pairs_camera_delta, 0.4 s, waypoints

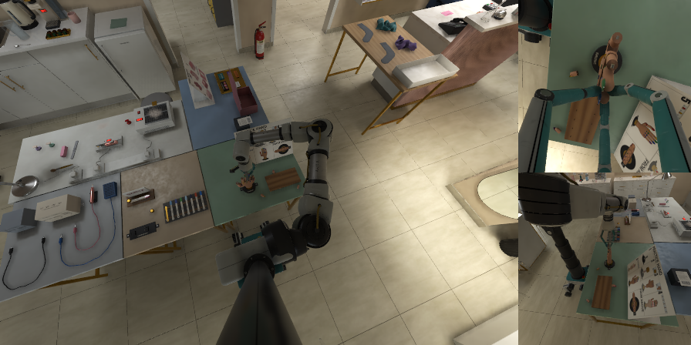R -67 15 1087, 6 39 92, -8 -92 39, 11, tips 0 -11 198, 9 5 199, -12 7 198. Base. Camera 1232, 0 -40 -92

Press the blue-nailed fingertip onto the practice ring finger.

position x=+1 y=+5 z=+12 rotation rx=-0.1 ry=+0.2 rz=+0.5 grip=-11 thumb thumb_x=+0 thumb_y=+14 thumb_z=-5 index index_x=-18 index_y=-9 index_z=-8 middle middle_x=+20 middle_y=-13 middle_z=-9 | base forward=+0 left=+0 turn_left=+0.0
